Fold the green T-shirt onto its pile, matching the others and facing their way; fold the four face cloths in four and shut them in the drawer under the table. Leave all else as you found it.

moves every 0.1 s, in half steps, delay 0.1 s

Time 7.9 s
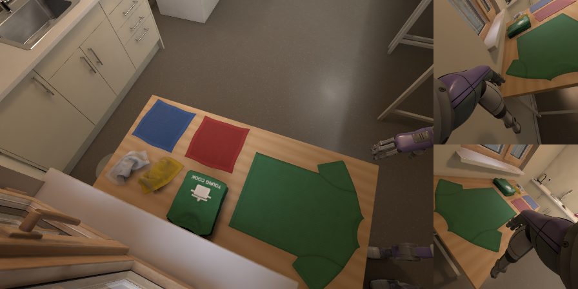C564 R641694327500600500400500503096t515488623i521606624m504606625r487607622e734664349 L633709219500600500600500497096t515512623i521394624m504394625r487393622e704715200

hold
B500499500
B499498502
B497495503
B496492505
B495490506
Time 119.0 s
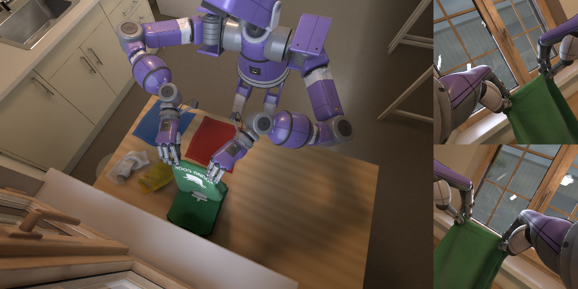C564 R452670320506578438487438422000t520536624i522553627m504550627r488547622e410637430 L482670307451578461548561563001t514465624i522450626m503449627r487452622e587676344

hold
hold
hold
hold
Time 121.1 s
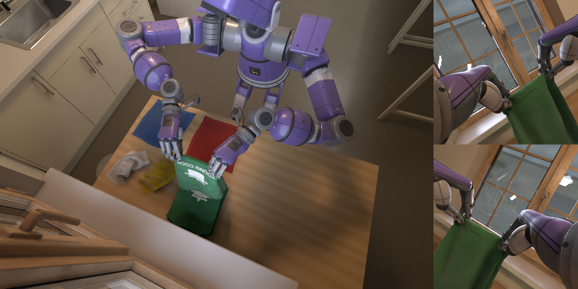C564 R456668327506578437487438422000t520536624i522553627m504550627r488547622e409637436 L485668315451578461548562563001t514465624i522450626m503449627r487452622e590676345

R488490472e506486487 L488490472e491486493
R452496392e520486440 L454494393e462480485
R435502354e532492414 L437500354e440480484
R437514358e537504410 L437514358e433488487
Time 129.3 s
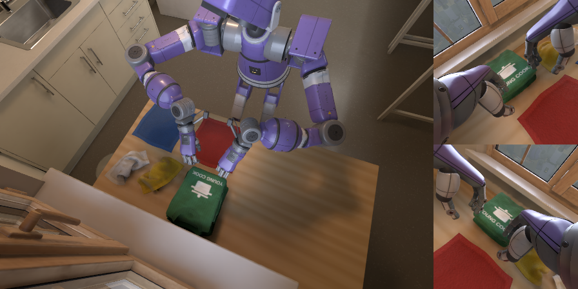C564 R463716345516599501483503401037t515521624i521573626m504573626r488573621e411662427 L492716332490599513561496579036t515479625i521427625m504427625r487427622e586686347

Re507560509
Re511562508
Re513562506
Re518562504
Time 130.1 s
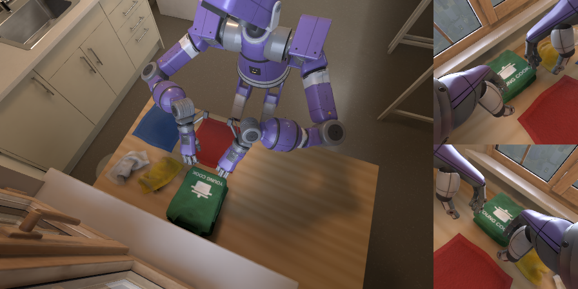C564 R463716345516599501483503401037t515521624i521573626m504573626r488573621e418689429 L492716332490599513561496579036t515479625i521427625m504427625r487427622e586686347

Re529546498
hold
hold
hold
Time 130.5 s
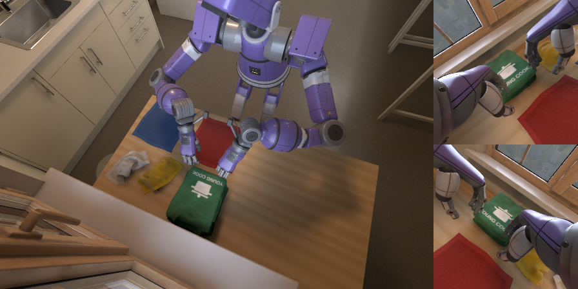C564 R462716345516599501483503401037t515521624i521573626m504573626r488573621e422695429 L492716332490599513561496579036t515479625i521427625m504427625r487427622e586686347

B497499500
B488494500
B475486500
L499496508498500500500 B463479501
R499496510 B454474501
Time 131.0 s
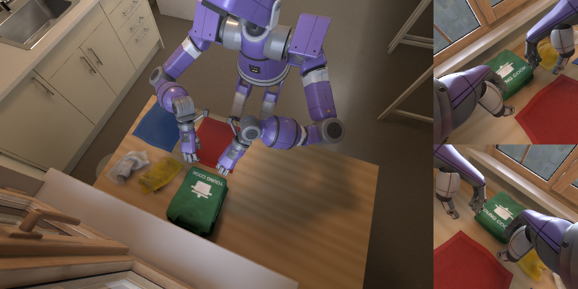C564 R462717352516599501483504401037t515521624i521573626m504573626r488573621e421695440 L491717339490599513561496579036t515479625i521427625m504427625r487427622e585686358

B451473501
B454475501
B460478500
B471483500
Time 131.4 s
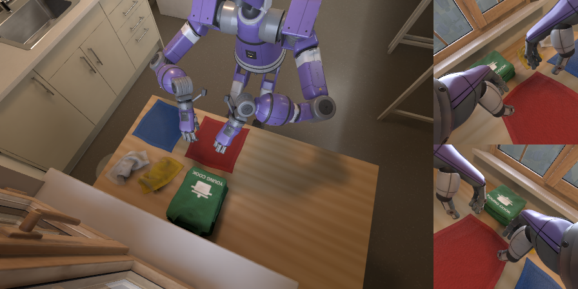C564 R460716374516599501484503401037t515521624i521573626m504573626r488573621e419695457 L489716361490599512560497580036t515479625i521427625m504427625r487427622e583686376

B484491500
hold
hold
hold
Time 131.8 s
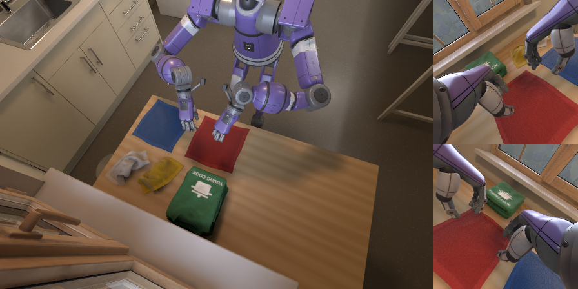C564 R459716384516599500484503401037t515521624i521573626m504573626r488573621e418695467 L488716371490599512560497580036t515479625i521427625m504427625r487427622e582686386

hold
hold
hold
hold
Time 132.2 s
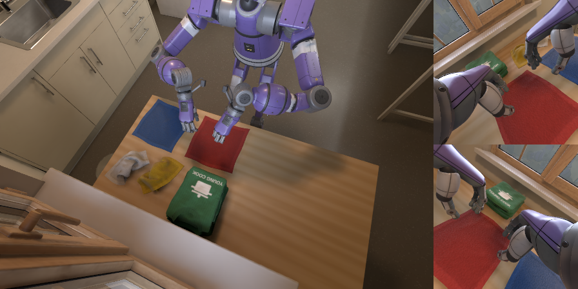C564 R459716383516599501484503401037t515521624i521573626m504573626r488573621e418695467 L488716370490599512560497580036t515479625i521427625m504427625r487427622e582686386

R492512483500504502500t500503500i500497500m500497500r500498500 L503512478498496498500t500497500i500503500m500503500r500503500
R484526468499506506500t500505499i500497499m500498499r500497500 L507524461497494495500t500495499i500502500m500501500
R483532461501508508500t501516497i500491498m500495498 L509532451495492495500t501485496i500507498m500504499
R483530461501508508500t500502500i500498500m500499500 L509532449494492497500t500497499i500501500m500501500
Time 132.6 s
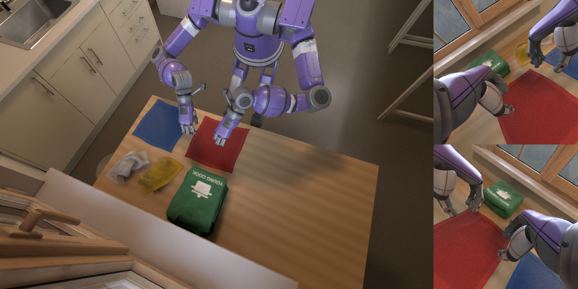C564 R457720378513599500481503402030t515525624i521569625m504570625r488571621e420696464 L489720365492599510558496581030t515475624i521430625m504429625r487430622e582686386

R481530461499508506500t501509498i500495499m500496499 L509530451494492497500t501492498i500505499m500503499
R481528461499508506500t500493502i500503501m500501501 L511528453495492495500t499507502i500498501m500500501
R481530461499510508500i500503501 L509530453495492495500
R483530461499510508500 L509532451495492495500
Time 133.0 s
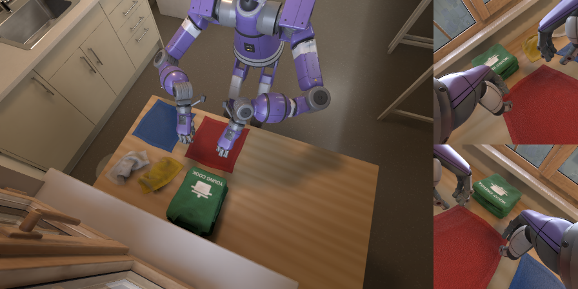C564 R453726370508600500474502403023t515529624i521567625m504568625r488570621e424697459 L492726354494600506553498585024t515471623i521432625m504431625r487430622e581688386

R483530461499508506500 L509530451495492495500
R483528463499508506500t500499500 L508530455494492497500
R489534474499506506500 L507534467494492497500
R494538485499506506500 L505538480497494495500
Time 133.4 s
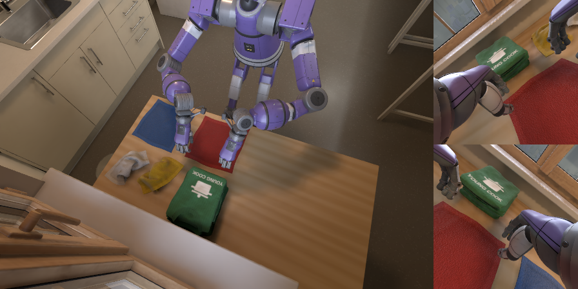C564 R449733362504600500468501405029t515525625i521569626m504569625r488570621e428698454 L494733344497600502548499588029t515475624i521431625m504431626r487430622e579689387

R495540489501506506500 L504538486497496495500e492506503
R497538492501504504500 L504536488497496495500e492506503
R499524494 L501524492e494506501
hold
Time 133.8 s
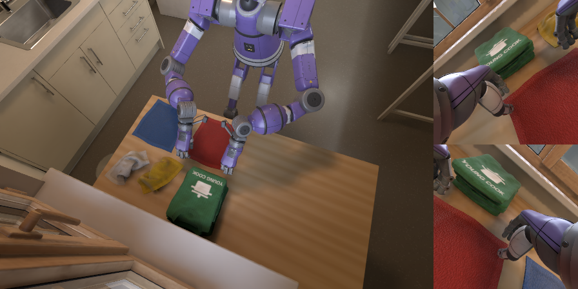C564 R448741359500600501465501406030t515524625i521569626m504569625r488570621e431700453 L495741341500600500545500589029t515475624i521431625m504431626r487430622e577691387

hold
hold
hold
hold
R500510500 L500508500
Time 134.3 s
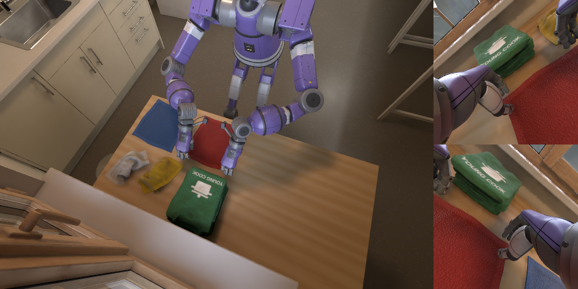C564 R448741359500600500465500406030t515524625i521569626m504569625r488570621e431700453 L494741341500600500545500589029t515475624i521431625m504431626r487430622e577691387

R500518500 L500518500
R500522500 L500524500
R500520500 L500520500
R500514500 L500512500
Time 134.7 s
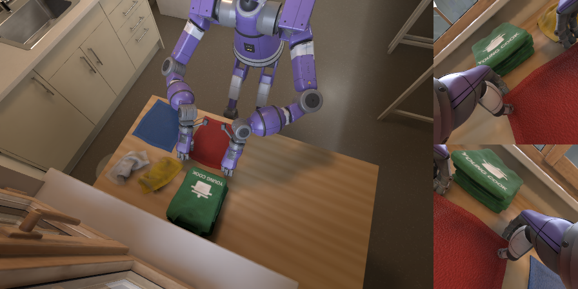C564 R448745359500600500465500406030t515524625i521569626m504569625r488570621e432702454 L495745341500600500545500589029t515475624i521431625m504431626r487430622e577693388

hold
Lt501501500
Li501500500
Rt500504500i500497500m500497500r500498500 Lt501497500i501502500m500503500r500503500
R501506504t500506500i500494500m500495500r500496500 L502506502t500495500i500504500m500505500r500505500
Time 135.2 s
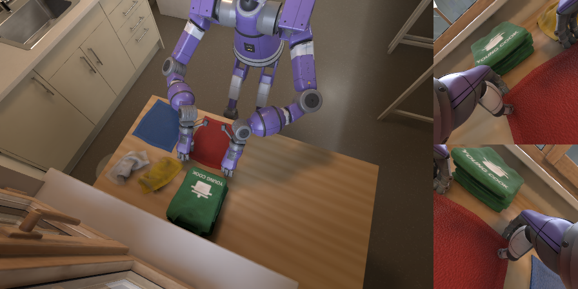C564 R448745359500600500465500406030t515524625i521569626m504569625r488570621e432702454 L495745340500600500545500589029t515475624i521431625m504431625r487430622e577693388

R503506506r500496500 L503506506i500504500m500505500r500505500
R501506506t500506500i500494500m500495500r500496500 L503506506t500495500i500504500m500505500r500505500
R501506506t500506500i500494500m500495500r500496500 L503506506t501496500i500504500m500505500r500505500
R501506506t500506500i500494500m500495500r500496500 L505506507t501496500i500504500m500505500r500505500
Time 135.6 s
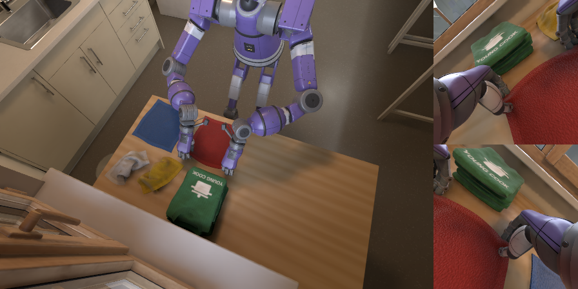C564 R449745360500600500465500406018t515530625i521562626m504563625r488565621e432702455 L495745342500600500545500589019t514470624i521436625m504437625r487437622e577693389

R501506506t500506499i500494499m500495500r500496500 L505506507t501496500i500504500m500505500r500505500
R501508508t501507499i500493499m500495500r500496500e495498505 L505506507t501496500i500504500m500505500r500505500
R501508508t501507499m500495500r500496500 L503506506t500496500i500504500m500505500r500505500
Rt501501500i500498500m500495500r500496500 Lt500496500i500504500m500505500r500506500
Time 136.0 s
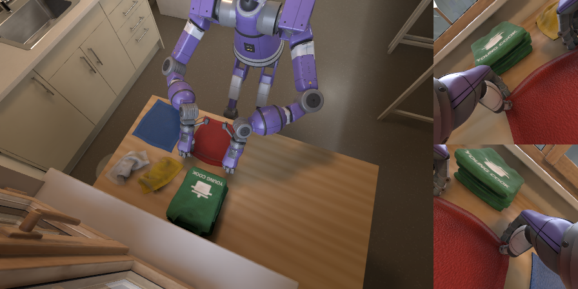C564 R449745361500600500465500406009t514533625i521558626m504558626r488560621e431702456 L496745343500600500545500589007t515465624i521441625m504443625r487443622e579693389

Ri500499499m500494499r500496500 Lt500496500i500505500m500505500r500506500
Rm500494500r500495500 L502506502t500495500i500505500m500505500r500506500
Rm500495500r500495500 Lt500494500i500506500m500506500r500505500
Rm500494500r500495500 Lt500496499i500507499m500501499
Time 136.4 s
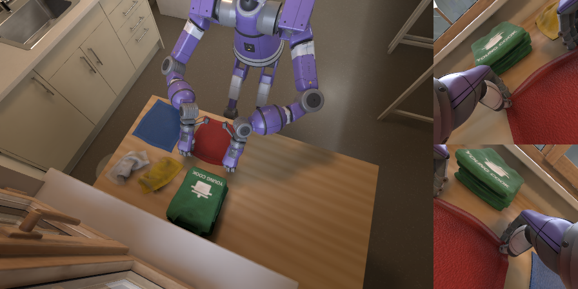C564 R449745362500600500465500406006t514533625i522558626m504551626r488554621e431702456 L496745343500600500545500589003t515464625i521445626m504447626r487451622e579693389

Rt501512497i499493498m500497498r500495500 Lt500498499i500508498
Rt504529489i498483494m501493495r500496500 Lt501486495i499508497m500506497
Rt506542477i498476488m501489492r500497500 Lt503469487i498516492m500511495
R500502502t507544474i499476488m502486492 L502504502t506455476i497525487m501515493
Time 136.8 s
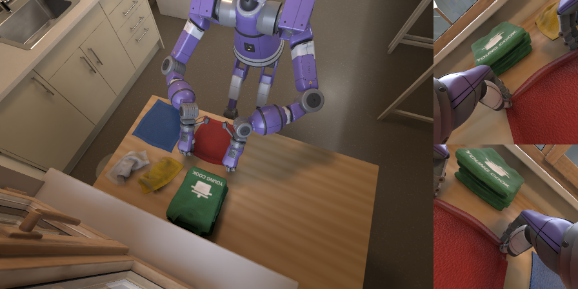C564 R449745362500600500465500406001t514536624i521554625m504551626r488549622e431702456 L496745343500600500545500589002t515464625i521448626m504447626r487453622e579693389

R499486504498500502500 L504488503500500500500t507452471i498528485m502515492
R501468506 L505468505498498502500
R504458513496500501500t507543474i499475487m503484492 L507456511495500503500
R506458517496500501500 L508458515496500501500t506453471
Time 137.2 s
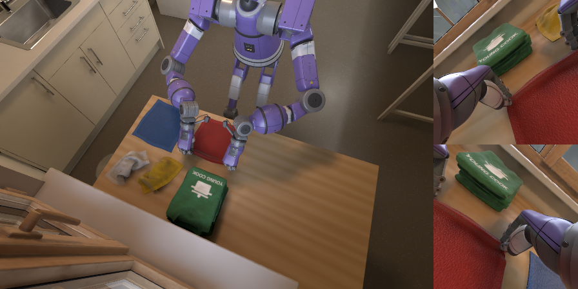C564 R450741363500600498465498406000t514539624i520554625m501550625r488547622e429701457 L496741344499600499544502590000t516461625i522446626m502451625r487453622e581692389

R507462523496500501500 L509462521496500501500
R511464526496500501500 L511464526496500501500i497530484
R514468532498500502500 L514470532496500501500m503513493e524488499
R515470536498500502500 L517472537496500501500
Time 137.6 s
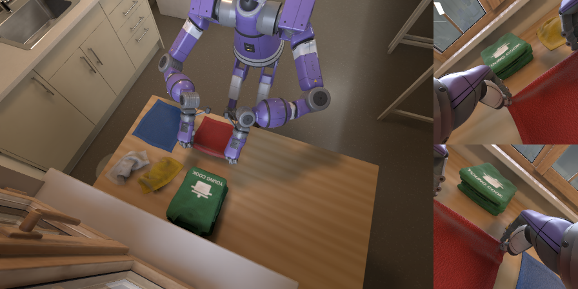C564 R451733367499600495465495406000t514538624i520554625m503550626r488547622e427701459 L498733348498600495544505589000t516461625i522446627m502451625r487453622e584691389

R517476539496500501500 L519474539498500502500
R517482541496500501500t507543474e487500522 L519480541498500502500
R518486545496500501500e487500524 L518486543496500501500m500515492
R520490545498500502500e490502525 L520492545496500501500
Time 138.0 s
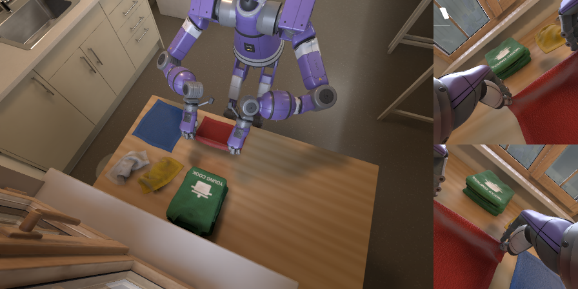C564 R455727377497600491465491407000t514538624i520554625m503550626r488547622e424701466 L502727358496600492544509589000t517461625i522445627m505450625r487453622e591689390

R518496545498500502500e494506525 L520496545498500502500
R520502545496500501500e494508527 L520502545498500502500
R518508543496500501500 L518508543496500501500
R518512543496500501500 L518512543496500501500
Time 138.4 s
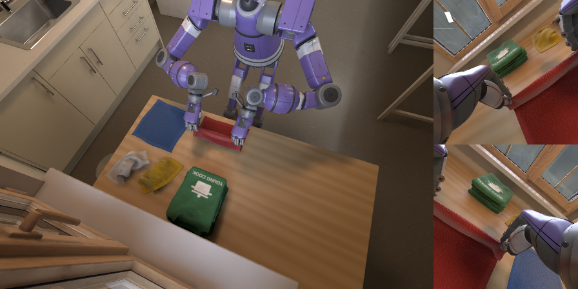C564 R459727387496599488466487407000t514539624i520554625m503550626r488547622e422703472 L506727368494599489544513589000t516461625i522445627m504450625r487453622e596691393

R517516539 L517516539498500502500
R515522538498500502500 L517522537498500502500
R514526532496500501500 L514528532496500501500
R512530530496500501500 L512532530496500501500
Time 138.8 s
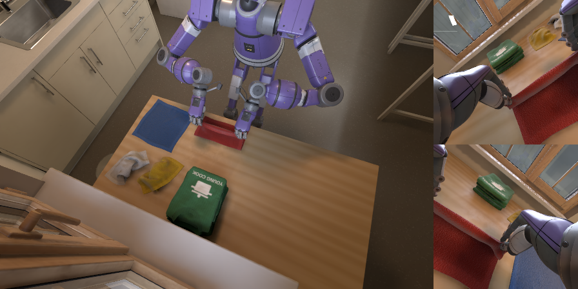C564 R463731395495599485466484407000t514539624i520554625m503550626r488547622e422705479 L510731376493599486544516588000t516461625i522445627m504450625r487453622e600694397

R511534524496500501500m503484491 L511532524496500501500
R509538519496500501500 L510536517496500501500e512510516
R506540513496500501500 L506540513496500501500e508510513
R503538508498500502500 L503538506496500501500
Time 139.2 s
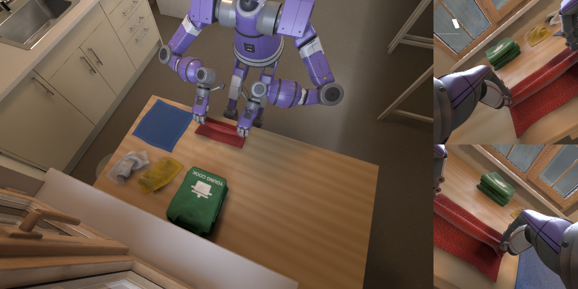C564 R465738400494598482466481408000t515539624i520554625m503551626r488547622e424708485 L512738381491598482544519588000t516461625i522445627m504450625r487453622e603697401

R499524504498500502500 L501526504
R500508502
hold
hold
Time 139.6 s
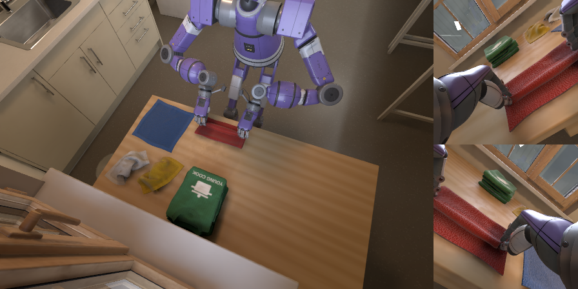C564 R465742400493598480466479408000t515539624i521554625m503551626r488547622e424709487 L512742381491598481544521587000t516461625i522445627m504450625r487453622e603698402

hold
hold
hold
L500500498
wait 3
R498500500500502500500t506539478i499478489m502487492r500502500 L500502500500498500500t505458476i497527486m501511493r500498500
R498500498502504500500t503519491i500492495m501500496r499509501 L500502500502496500500t501479490i499511494m500499497r500491500
R498500498510504497500t501495499i500509499m500512498r500516501 L500500498511496495500t499506499i499492499m500486500r500481500
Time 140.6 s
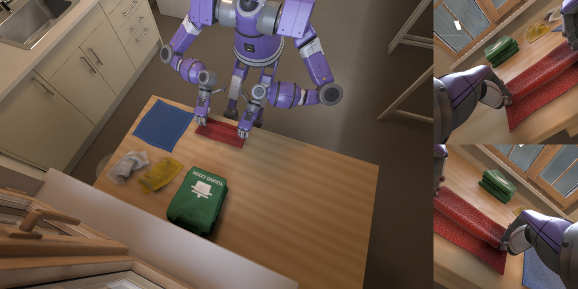C564 R465742400493598481465479409000t515539624i521554625m504551626r487548622e425709486 L512742381491598481543521588000t517460625i522445627m505450625r487452622e603699402

R498500498519502493500t500485500i500515500m500516499r500520501e496490473 L499500496517498490500t498516500i499486499m500486500r500480500
R499500496523500491500t500482502i499514501m500516501r501513499 L497500495522500489500t498519500i499486499m500483501r500487500
R499500496524500489500t499488501i500509501m500509501r500507499 L497498495524502489500t499512500m500490500
R499500496524500489500t500496500i500502500m500503500 L499498496524500489500t500504500i500498500m500496500
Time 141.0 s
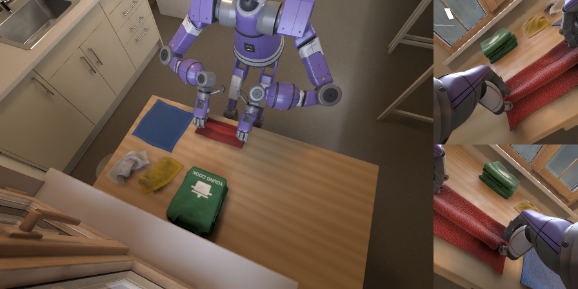C564 R465742400497600495463494407029t515525624i521569625m504569625r488568622e424707480 L512743381498600495543506590028t515475624i521431625m504432625r487431622e599697399

R499500496523500491500m500499500 L498500498522500489500t500499500
R499498496523500491500t500501500i500499500 L498500498522500489500
R500500498521500491500 L498500498521500491500t500499500
R503500505513500494500t500504500i500499500r500496500 L501500504513500494500
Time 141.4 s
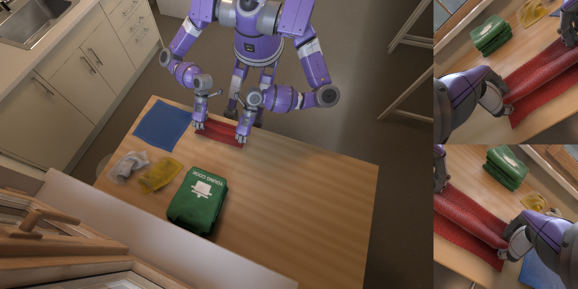C564 R465742400505599512463513408031t515524624i521570625m504569625r487570622e425706474 L512742381506599512542487590030t515476624i521430625m504430625r487431622e596695395

R505502511t501509498i500495499m500498499r500495500 L506502513
R506502517t501512498i500494499m500496499 L508502517
R506502517t500496501i500501500m500501500r500503500 L508502515e508496501
R507502519t499492502m500502501 L510502517
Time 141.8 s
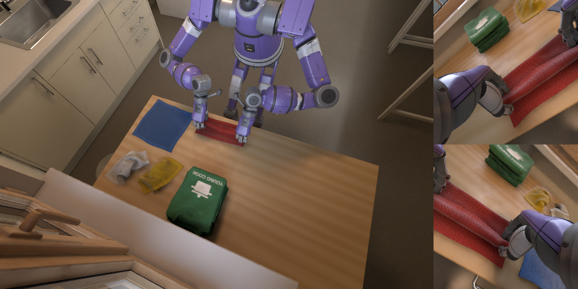C564 R466743403506599516464517408017t516533623i521565624m504567625r487565622e425707476 L513743384508599515542483589030t515476624i521430625m504430625r487431622e596695396

R509502521i500504501 L509500519
R509500523 L511500524
R509500523 L511500522
R509500521 L511502520i500501500
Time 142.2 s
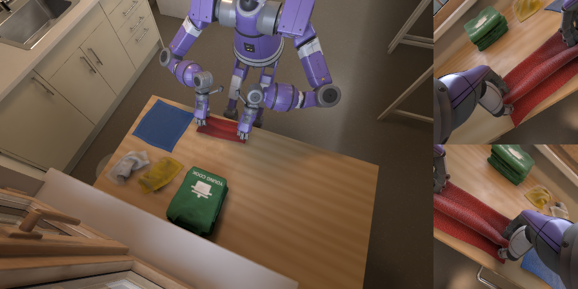C564 R468743407506599516464517408030t515524625i521569625m504569626r487569622e425707479 L515743388507599515542483589030t515476624i521430625m504430625r487431622e598695397

R509500521 L511502522
R509500521 L511500522
R509502523 L509500521
R509500523e495498509 L509500521
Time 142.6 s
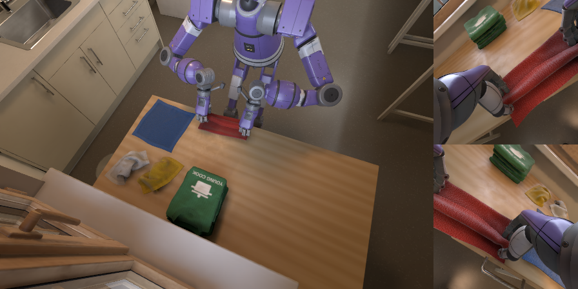C564 R470743412506599516464517408030t515524625i521569625m504569626r487569622e424708481 L518743393507599515542483589030t515476624i521431625m504430625r487431622e600696398

R507496521 L511498522
R506480515496500501500 L508480515498500502500
R505464509492500503500 L505462509491500505500
R503454506491500505500 L503454505489500505500e501486490
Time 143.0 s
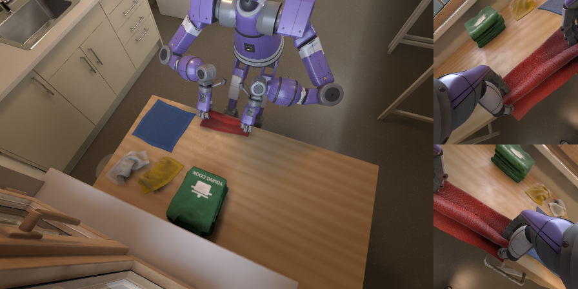C564 R471740416506599514464515408030t515524625i521569626m504569626r487569622e423707482 L519740396506599514542485589030t515476624i521431625m504430625r487431622e602696399

R501456504491500505500 L501458506491500505500e499486490
R502474502 L499472504
hold
R500500500500500500500 L500500500
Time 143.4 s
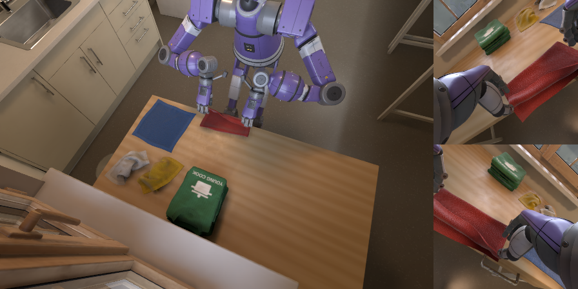C564 R472733417503600508463509407030t515524625i521569626m504569626r487569622e423706481 L520732397504600508543491590029t515476624i521431625m504430625r487431622e602694398

hold
hold
hold
hold
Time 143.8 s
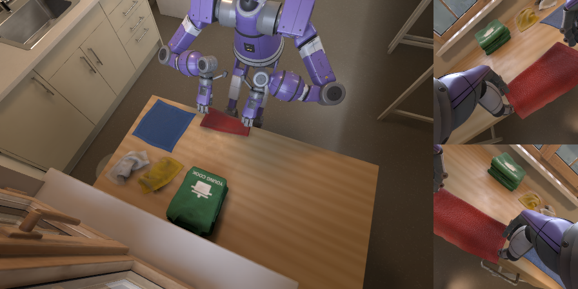C564 R472733417503600508463509407030t515524625i521569626m504569626r487569622e423706481 L520732397504600508543491590029t515476624i521431625m504430625r487431622e602694398

hold
hold
hold
hold
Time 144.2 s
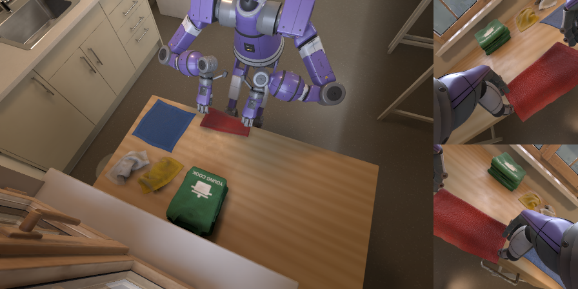C564 R471733417503600508463509407030t515524625i521569626m504569626r487569622e423706481 L520733397504600508543491590029t515476624i521431625m504430625r487431622e602694398

hold
hold
hold
hold
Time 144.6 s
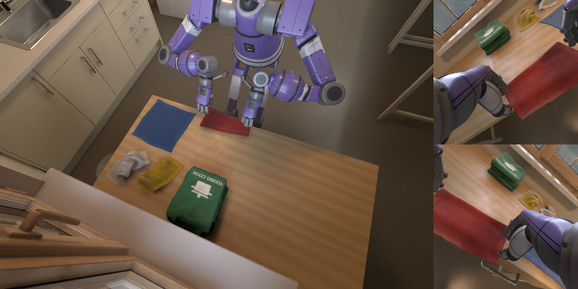C564 R472733417503600508463509407030t515524625i521569626m504569626r487569622e423706481 L520733397504600508543491590029t515476624i521431625m504430625r487431622e602694398

hold
hold
R503504492496498501500 L496500499502500498500t500502500i500498500m500499500r500498500
R504508482494496503500 L492500501507500495500t500507500i500492500m500493500r500492500
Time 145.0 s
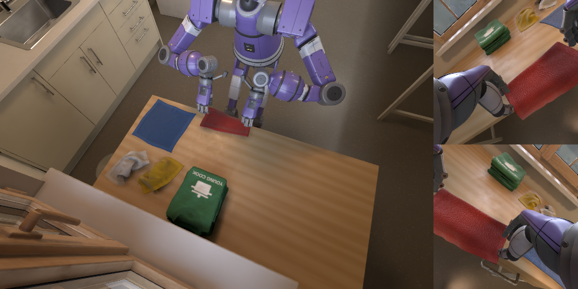C564 R472733417503600508463509407030t515524625i521569626m504569626r487569622e423706481 L520733397504600509543491590030t515476624i521431625m504430625r487431622e601694397

R505512478494496503500 L492500501509500495500t500513500i500487500m500488500r500487500
R505512478494498503500 L492500501511500495500t500516500i500484500m500484500r501486500
R507512479492498503500 L492500501511500495500t500516500i500485500m500485500r500485500
R505510480492498503500 L492498501509500495500m500490500
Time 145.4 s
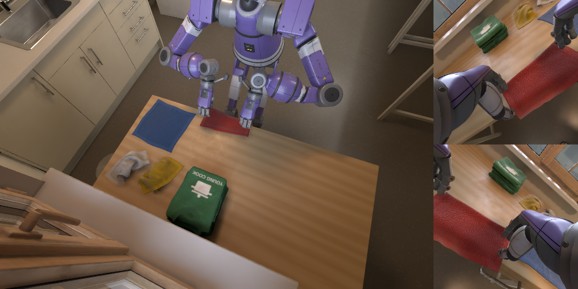C564 R473735412500600503466503406030t515524625i521569626m504569626r487569622e425708480 L518733398507598516542483589060t515490624i521415626m504416625r488416622e597694396

R502506488496498501500
L498500500502500500500
hold
R500500500
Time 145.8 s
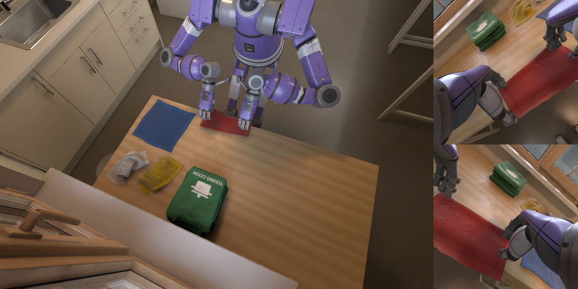C564 R473736410500600500467500406030t515524625i521569626m504569626r487569622e425708480 L517732398509598519542479588074t515498624i521409626m504409625r487408622e596694395

R503506496500498500500 L498504500505500497500
R503514490 L496506499509500495500
R504516488500498500500 L494508497511500495500
R503514490500496500500 L496508497511500495500
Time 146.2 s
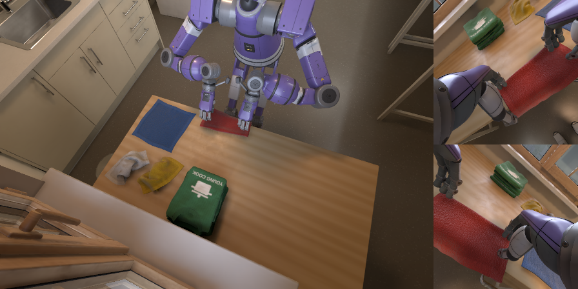C564 R474738408499600500468500405030t515524625i521569626m504569626r487569622e426709479 L517733398511597523541474587074t515498624i521409626m504408625r487408622e595694395

R503514490 L496508499511500493500
R503514492500498498500 L494508499511500495500
R503510494 L496504497506500497500
hold
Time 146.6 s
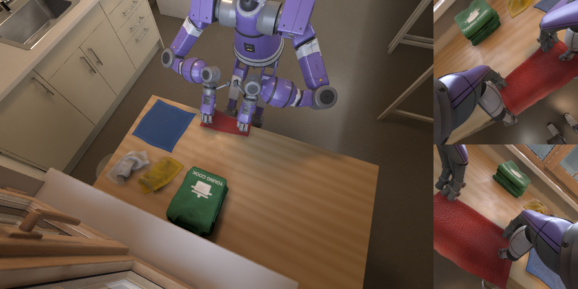C564 R474741406500600501470501405030t515524625i521569626m504569626r487569622e426709479 L516735398514594531540466585074t515498624i521409626m504408625r487408622e593695394

hold
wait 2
L500502500
R500508500 L500512500
R500514500 L500522500
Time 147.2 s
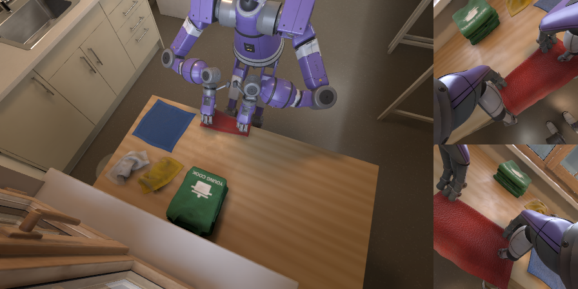C564 R475741406500600500470500405030t515524625i521569626m504569626r487569622e427709479 L516735398515594531540466585074t515498624i521409626m504408625r487408622e593695394

R500518500 L502524500
R500516500 L500522500
R500510500 L500516502
L500506500
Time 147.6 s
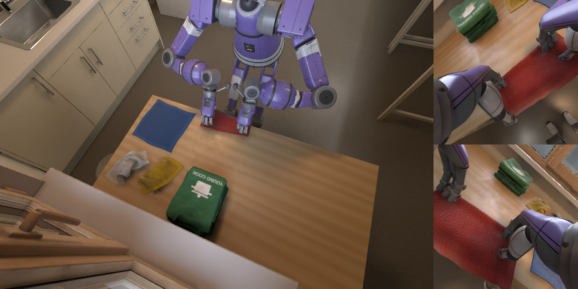C564 R475744406500600500470500405030t515524625i521569625m504569625r487569622e427710480 L516740398515594531540466585074t515498624i521409626m504408625r487408622e594697396

hold
hold
R500506500 L498488498496500501500t500496500i500502500m500503500r500502500
R498506498 L499478494494500503500t500490500i500508500m500508500r500507500
